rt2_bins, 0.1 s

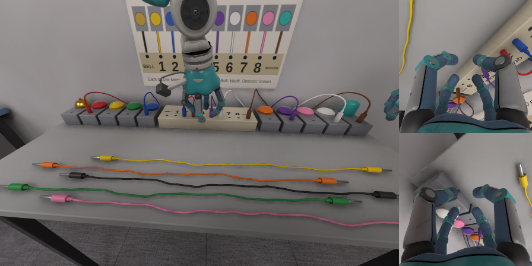R 482 -503 109, 25 8 -97, -14 99 4, 34, tips 0 -24 123, 24 0 123, 0 24 123, -24 0 123. L 512 -13 105, 25 -11 -96, 23 97 -6, 34, tips 0 24 123, 24 0 123, 0 -24 123, -24 0 123. Base. Head 0 35. Camera 165 0 279, 82 0 -57, 0 -100 0

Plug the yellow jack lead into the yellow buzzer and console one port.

0 122 133 128 118 134 135 186 128 128 128 128 128 128 128 128 128 128 128 128 123 145 128 139 134 120 185 128 128 128 128 128 128 128 128 128 128 128 128 128 128 128 128 128
